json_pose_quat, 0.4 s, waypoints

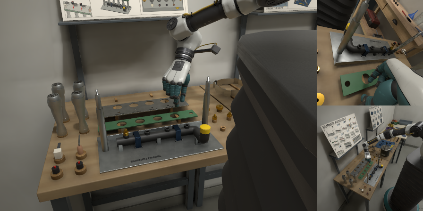R 226 -564 59, 0 -1 -100, 35 94 -1, 17, tips 15 24 125, 15 69 125, 6 43 74, -10 40 66, -21 39 59. Base. Camera 191 156 393, 13 -89 -44, -99 -14 -2
{"arm": {"position": [0.226, -0.564, 0.059], "rotation": [0.001, 0.179, 0.984, -0.003], "gripper": 0.017, "thumb": [0.015, 0.024, 0.125], "index": [0.015, 0.069, 0.125], "middle": [0.006, 0.043, 0.074], "ring": [-0.010, 0.040, 0.066], "little": [-0.021, 0.039, 0.059]}, "base": [0.000, 0.000, 0.000]}

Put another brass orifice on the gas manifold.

{"arm": {"position": [0.170, -0.556, 0.059], "rotation": [-0.004, -0.056, 0.998, -0.001], "thumb": [0.015, 0.025, 0.125], "little": [-0.022, 0.039, 0.059]}}
